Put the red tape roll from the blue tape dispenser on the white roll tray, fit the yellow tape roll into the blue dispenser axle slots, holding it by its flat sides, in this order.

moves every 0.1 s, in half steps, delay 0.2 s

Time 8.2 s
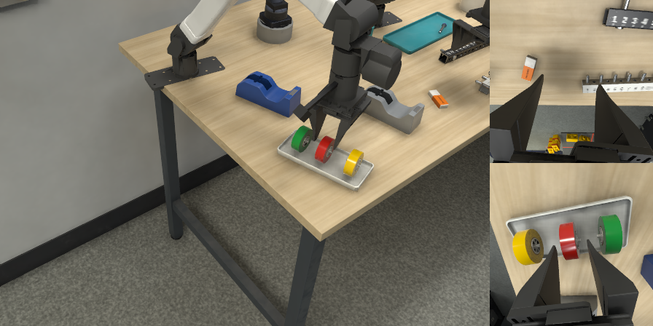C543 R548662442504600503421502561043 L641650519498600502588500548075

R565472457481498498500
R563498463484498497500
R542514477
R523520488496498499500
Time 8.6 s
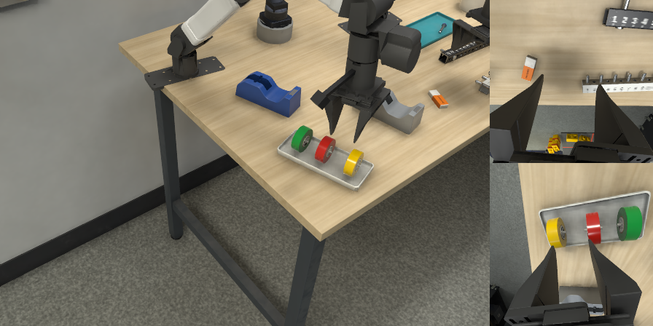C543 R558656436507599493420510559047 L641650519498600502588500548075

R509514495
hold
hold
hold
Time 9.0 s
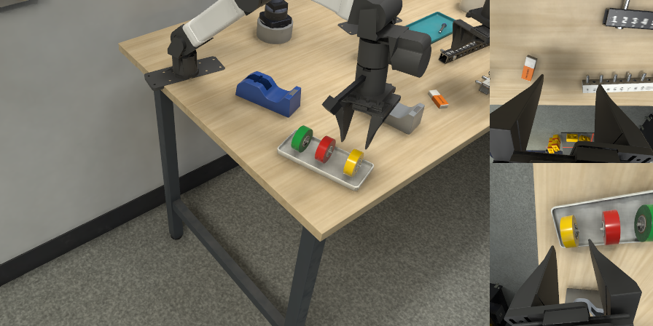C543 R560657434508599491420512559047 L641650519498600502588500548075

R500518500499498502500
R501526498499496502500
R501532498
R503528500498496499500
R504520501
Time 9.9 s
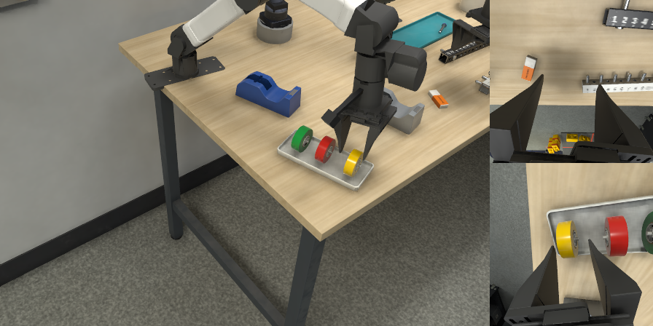C543 R561664434508599491419512557047 L641650519498600502588500548075

R501494498498498499460
R501494498498498499460
R503494503498498499467
R503494503498500499500
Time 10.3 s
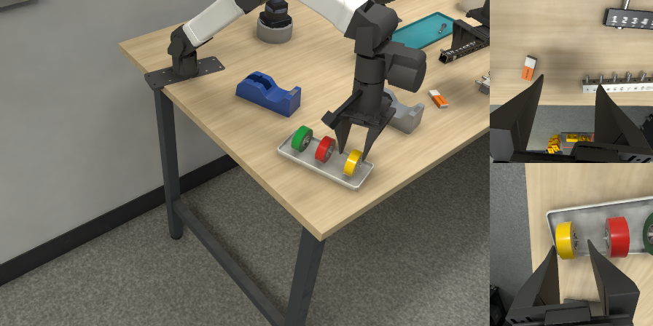C543 R560665433508599491419512557022 L641650519498600502588500548075

hold
hold
R500478500
R499462502500502500500
R501434506498510499500
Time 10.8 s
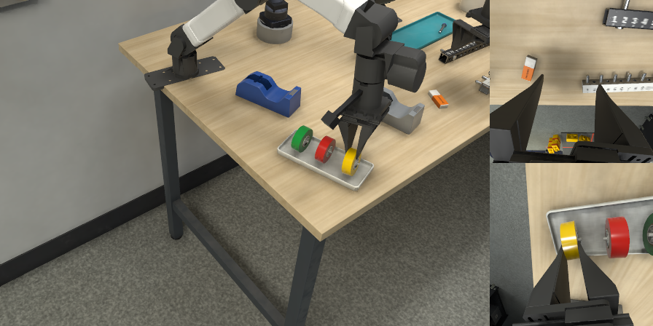C543 R560665434508599490419512557018 L641650519498600502588500548075

R501414508497522495500
R488414521496532492500
R473428537498540493500
R462450554501542496500
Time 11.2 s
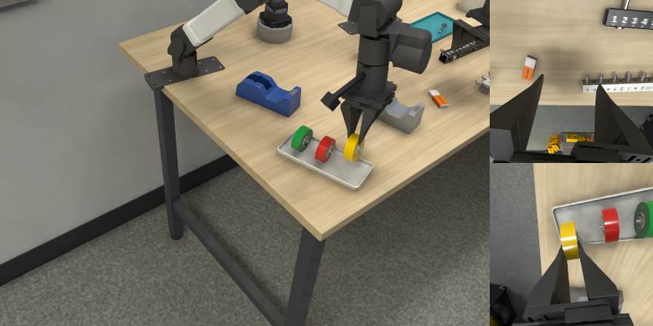C543 R560652435509599489425514565018 L641650519498600502588500548075

R457466563504544498500
R454480570510544500500
R452488572513544503500
R451492571512544504500
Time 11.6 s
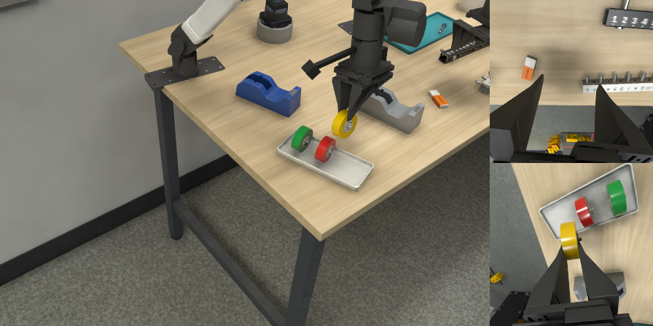C543 R553647445507599490444513582018 L641650519498600502588500548075

R449494569512544504500
R447494573510546503500
R445494574507546503500
R448496574506546502500
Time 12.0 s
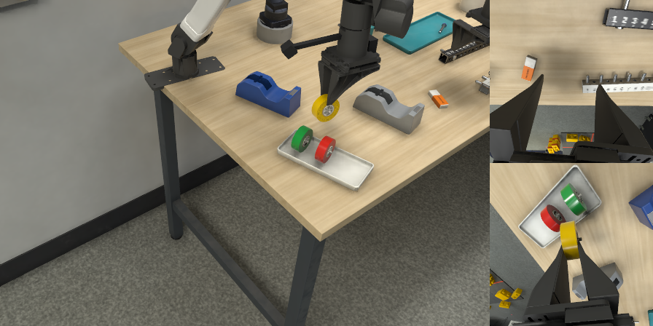C543 R545646457503600496467505594018 L641650519498600502588500548075

R449496572504546501500
R451498571504546501500
R449498572504546501500
R448498574504546501500
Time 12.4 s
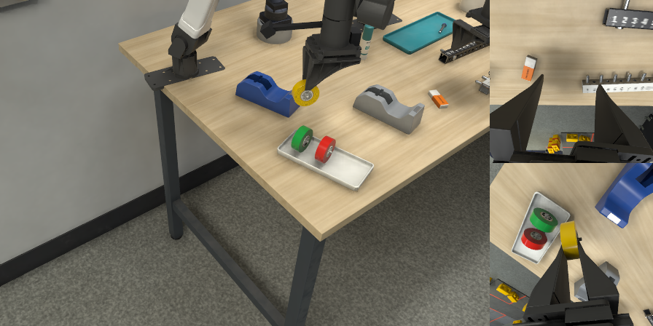C543 R536646469501600499494501600018 L641650519498600502588500548075

R448496574504546501500
R447496573504546501500
R447496573504546501500
R448498571504546501500
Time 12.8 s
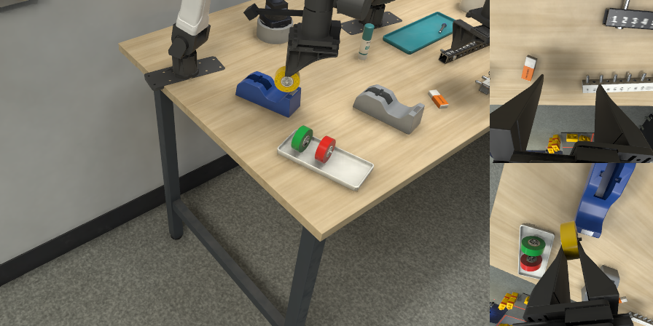C543 R527646481500600501521499598018 L641650519498600502588500548075

R451502571504544501500
R454512566504540501500
R459520557503532500500
R471524536503524500500
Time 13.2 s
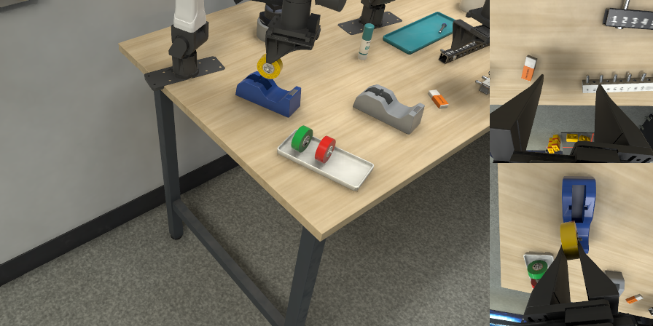C543 R519646491500600504543497590018 L641650519498600502588500548075

R482520516500516500500
R493514505
R497510503
hold
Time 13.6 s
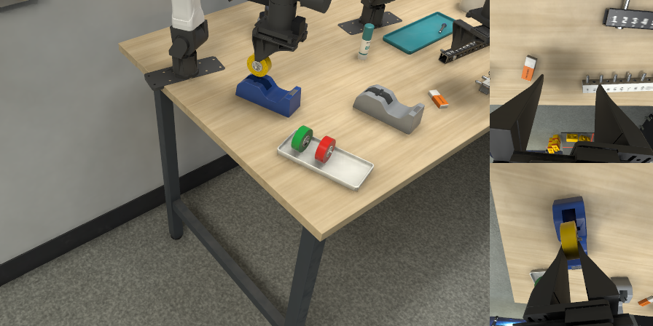C543 R515650497500600505555496584018 L641650519498600502588500548075

hold
hold
R498504499500500500500
R500508497502498501500
R500510497502496501500
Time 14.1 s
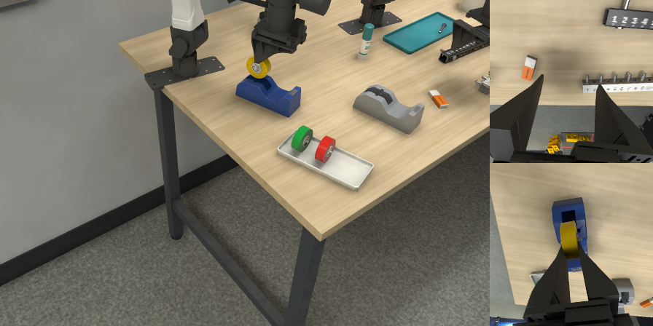C543 R515651497499600505555496583018 L641650519498600502588500548075

R500512497
R498514499
R498516499
R500520500
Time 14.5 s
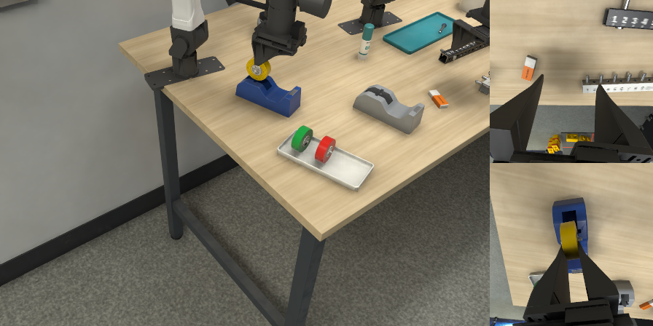C543 R515652497499600505554496584018 L641650519498600502588500548075

R500524500
R500524500
R500522500
hold
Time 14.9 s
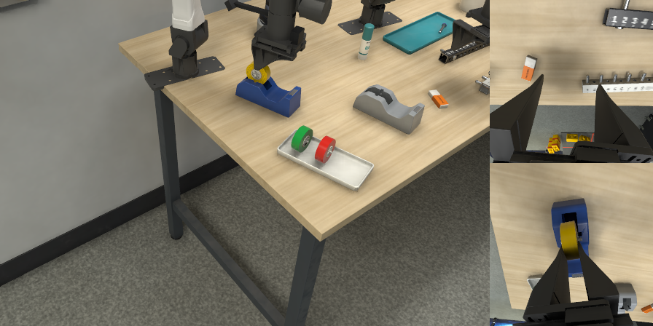C543 R515656497499600505554496584018 L641650519498600502588500548075

hold
hold
R499504502500508500500
R500506503500514500500
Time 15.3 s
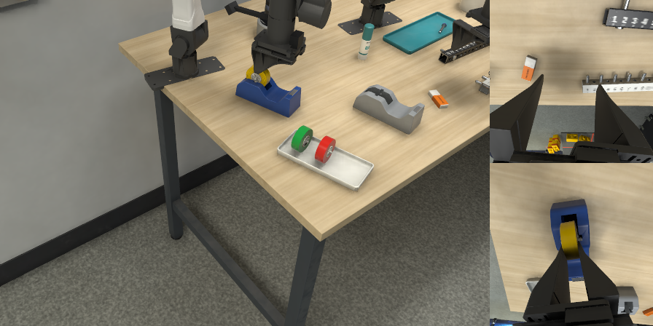C543 R515657497499600505554496584018 L641650519498600502588500548075

R500510503500514500500
R500514503500510500500
R500518503
R500520500
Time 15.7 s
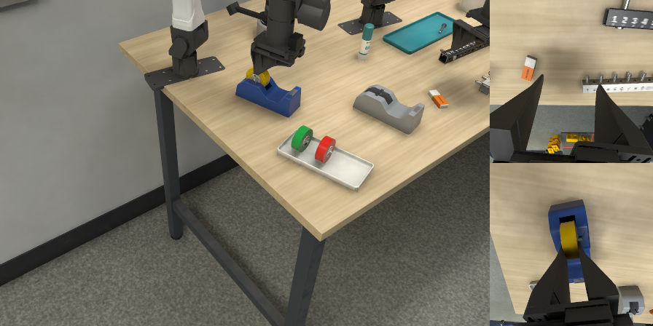C543 R515659497499600505559496581018 L641650519498600502588500548075

R499518502
R499516502
hold
hold
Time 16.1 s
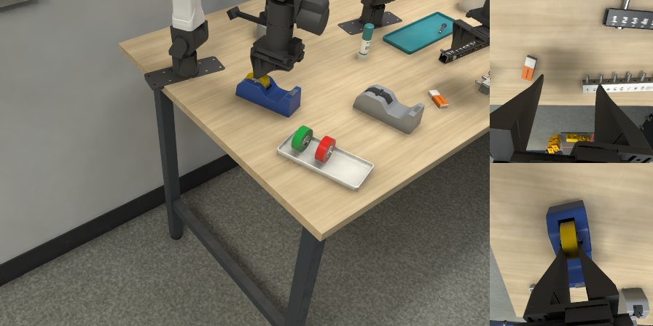C543 R515661497499600505560496580018 L641650519498600502588500548075

hold
R499506502502502501524
hold
hold
hold
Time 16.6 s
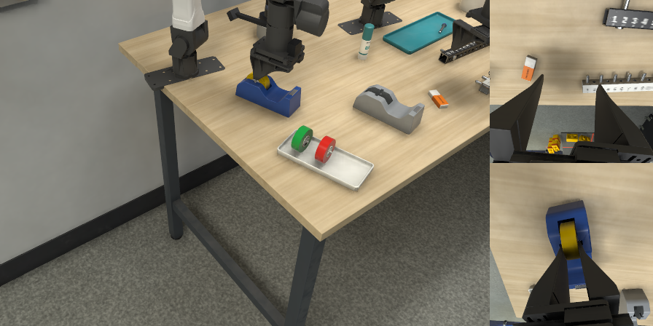C543 R515662497499600505560496580040 L641650519498600502588500548075

R499492502
R500470500501500498500
R508442496
R519418492500498497500
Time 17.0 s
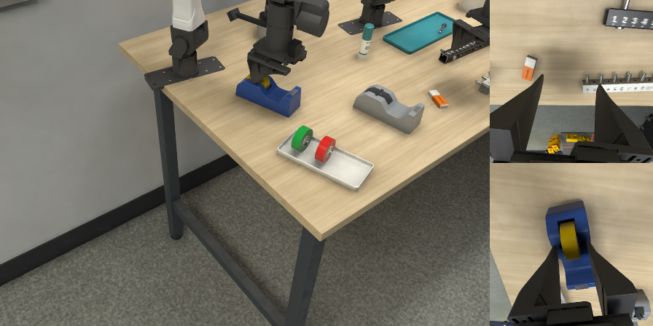C543 R515661497499600505560496580042 L641650519498600502588500548075

R527416489
R531432487500500500500
R530456488
R525474492
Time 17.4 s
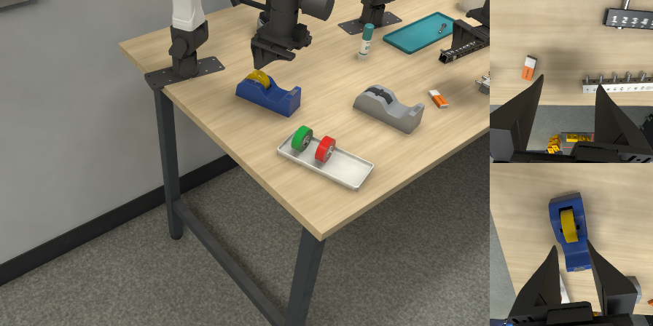C543 R518649495500600505559496580042 L641650519498600502588500548075

R515484494
hold
R506496499
hold
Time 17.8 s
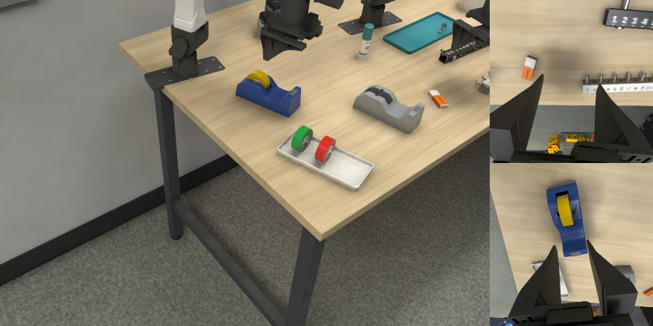C543 R521644494499600505559496580042 L641650519498600502588500548075

hold
hold
hold
hold
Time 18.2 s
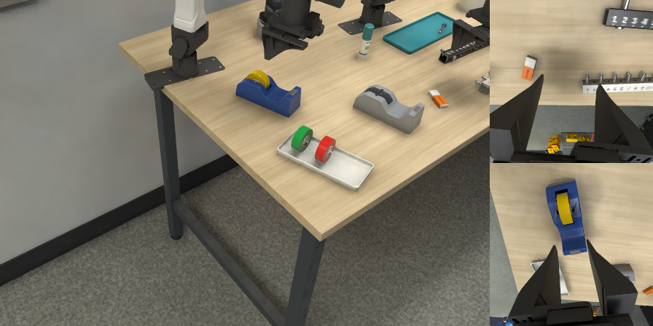C543 R522644494499600505559496580042 L641650519498600502588500548075

hold
hold
hold
hold
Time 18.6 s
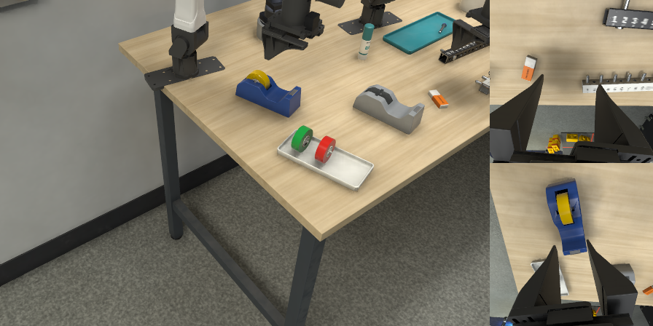C543 R522644494499600505559496580042 L641650519498600502588500548075

done
